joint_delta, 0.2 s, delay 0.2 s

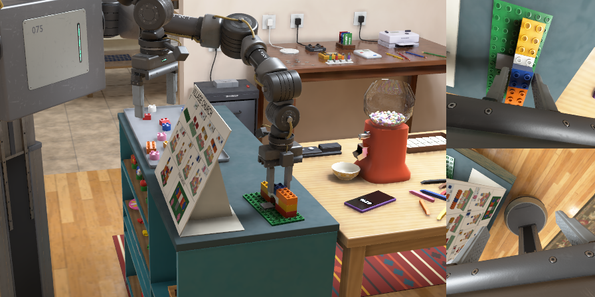R joints 141 -2 -131 108 -35 38 -161, 456 -38 362, 0 0 -100, 0 -100 0, 110. L joints 85 28 -111 67 -67 5 93, 605 315 63, 0 1 -100, 61 80 0, 39. Torso joints 776. Base. Camera 1295 -1184 803, -47 81 -36, 86 51 2

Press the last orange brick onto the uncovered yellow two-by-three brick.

L515505504513485505506506 B500500500
